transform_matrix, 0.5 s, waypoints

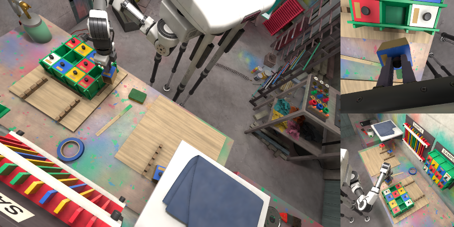R 587 -4 1086, 0 -1 -100, -76 -65 1, 16. Base. Camera 748 466 1753, -38 -16 -91, -78 59 22
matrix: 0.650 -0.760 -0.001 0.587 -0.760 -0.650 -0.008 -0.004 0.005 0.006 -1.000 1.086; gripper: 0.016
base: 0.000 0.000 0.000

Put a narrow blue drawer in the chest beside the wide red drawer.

matrix: 0.384 -0.923 -0.003 0.626 -0.923 -0.384 -0.018 -0.079 0.016 0.009 -1.000 1.084; gripper: 0.000
